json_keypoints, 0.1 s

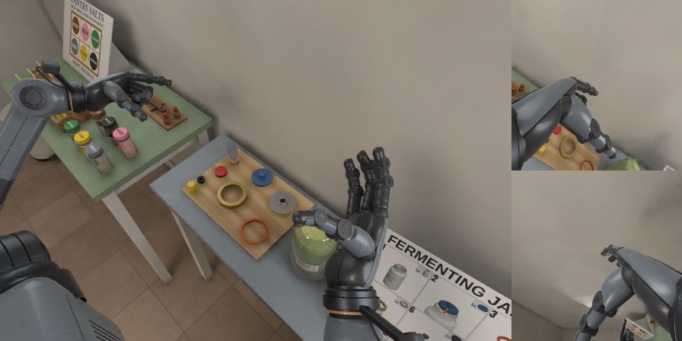R 463 -14 1309, 3 76 65, 96 16 -24, 96, tips 17 -37 107, 32 130 107, 6 131 107, -21 131 104. L 406 435 1194, 56 -76 -33, -78 -62 11, 71, tips 17 13 122, 29 -105 124, 6 -44 75, -13 -40 67. Base. Camera 244 -160 1630, 36 52 -77, 78 -62 -6
{"right": {"points": [458.5, -104.4, 1230.6, 407.2, -23.1, 1323.0, 518.2, -4.1, 1295.0], "thumb": [16.6, -36.7, 106.6], "index": [31.8, 130.0, 106.7], "middle": [5.6, 130.9, 107.5], "ring": [-20.5, 131.1, 104.0]}, "left": {"points": [339.0, 525.6, 1233.5, 370.8, 406.4, 1198.4, 441.4, 462.7, 1188.7], "thumb": [16.8, 13.0, 121.8], "index": [29.0, -104.9, 123.5], "middle": [5.6, -43.8, 75.2], "ring": [-13.1, -40.2, 67.0]}, "base": [0.0, 0.0, 0.000]}

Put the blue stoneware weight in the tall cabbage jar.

{"right": {"points": [462.6, -75.3, 1203.9, 428.2, 7.8, 1302.3, 538.1, 15.3, 1266.0], "thumb": [16.7, -36.5, 107.1], "index": [31.5, 130.3, 107.1], "middle": [5.6, 130.0, 107.9], "ring": [-20.9, 131.2, 103.9]}, "left": {"points": [338.9, 525.8, 1233.3, 370.6, 406.5, 1198.4, 441.3, 462.7, 1188.6], "thumb": [16.8, 12.6, 122.0], "index": [29.1, -105.0, 123.5], "middle": [5.6, -43.4, 75.3], "ring": [-12.9, -39.5, 67.1]}}
